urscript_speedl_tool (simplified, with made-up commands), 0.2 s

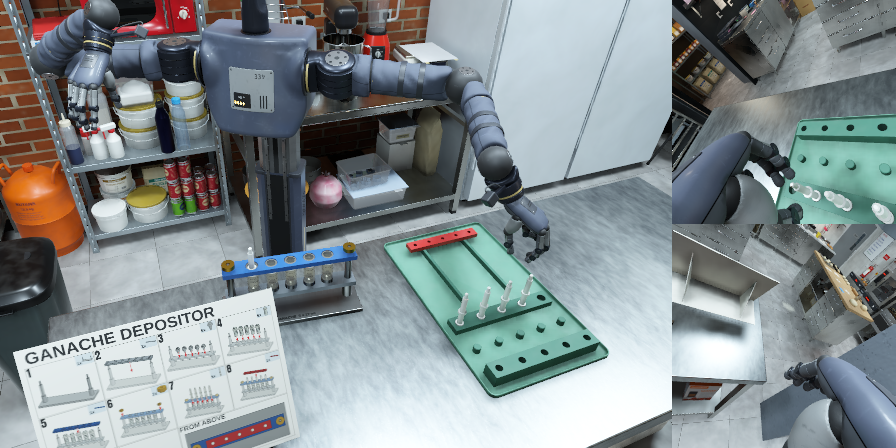R -527 512 1084, 0 100 0, -18 0 -98, 96, tips 15 -12 123, 21 106 124, 4 106 125, -13 107 122, -28 104 102. L 437 727 865, 0 100 0, -89 0 46, 25, tips 16 -27 124, 24 -67 126, 7 -67 125, -10 -40 66, -21 -39 60. Base. Camera 914, 1 60 80, 100 -2 0

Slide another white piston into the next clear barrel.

right: speedl(in_tool([0.000, 0.000, 0.000, 0.00, 0.00, 0.00]), a=5)
right: rq_move(0)
right: set_thumb([0.000, 0.000, 0.000])
right: set_index([0.000, 0.000, 0.000])
right: set_middle([0.000, 0.000, 0.000])
right: set_ring([0.000, 0.000, 0.000])
right: set_little([0.000, 0.000, 0.000])
left: speedl(in_tool([-0.081, -0.144, 0.070, -0.03, 0.00, -0.21]), a=5)
left: rq_move(187)
left: set_thumb([0.000, 0.000, 0.000])
left: set_index([0.000, 0.000, 0.000])
left: set_middle([0.000, 0.000, 0.000])
left: set_ring([0.000, 0.000, 0.000])
left: set_little([0.000, 0.000, 0.000])
set_base([0.000, 0.000, 0.00])
